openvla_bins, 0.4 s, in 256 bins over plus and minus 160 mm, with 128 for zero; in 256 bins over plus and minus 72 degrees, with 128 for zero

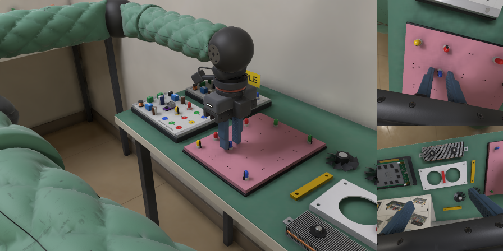R 321 -41 461, 5 86 50, -68 -34 65, 110. L 93 33 805, 5 86 50, 80 -33 49, 25. Base. Camera 459, -5 -86 -50

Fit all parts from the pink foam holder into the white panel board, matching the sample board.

128 128 128 128 128 128 255 128 129 129 128 128 128 9 128 128 128
